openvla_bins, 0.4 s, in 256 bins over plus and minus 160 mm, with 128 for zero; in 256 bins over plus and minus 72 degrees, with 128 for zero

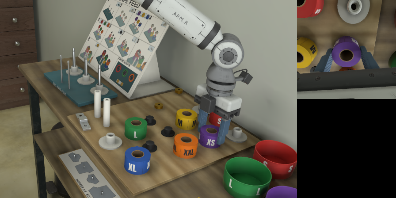R 163 89 879, -8 89 45, 61 40 -69, 57. Camera 1319, 7 -89 -45

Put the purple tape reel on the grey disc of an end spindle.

125 109 123 128 128 128 114
